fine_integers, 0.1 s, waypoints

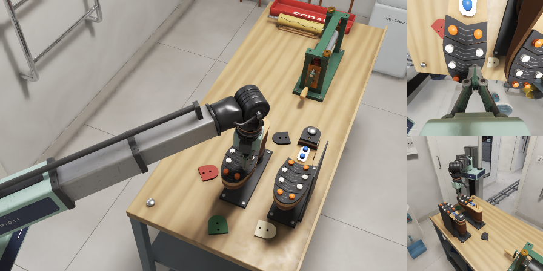R 742 373 212, 0 0 -100, 99 -14 0, 0. Base. Camera 740 -410 1210, -10 65 -75, 99 13 -1
74195,37322,21158,-23709,-20595,-39,0,0,0,0

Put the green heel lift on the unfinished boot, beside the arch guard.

73884,36635,21793,-22881,-21510,-34,4000,-8,7,-1
